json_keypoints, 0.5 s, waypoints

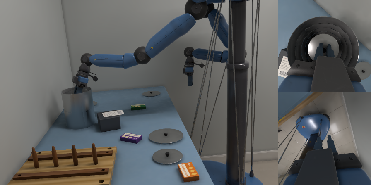R 194 -210 97, 0 0 -100, 5 -100 0, 21. L 743 391 166, 28 32 -91, 76 -65 0, 16. Base. Camera -123 1657 574, 34 -90 -27, -94 -33 -8
{"right": {"points": [193.8, -209.9, 217.0, 192.9, -189.4, 97.1, 195.0, -230.1, 97.0]}, "left": {"points": [710.4, 352.8, 274.9, 757.0, 379.3, 166.1, 729.9, 402.6, 166.0]}, "base": [0.0, 0.0, 0.000]}

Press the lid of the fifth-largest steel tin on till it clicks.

{"right": {"points": [192.9, -210.6, 217.1, 192.0, -189.9, 97.1, 194.1, -230.7, 97.1]}, "left": {"points": [709.1, 352.2, 272.2, 749.6, 383.8, 163.3, 734.5, 396.9, 163.3]}, "base": [0.0, -0.1, 0.000]}
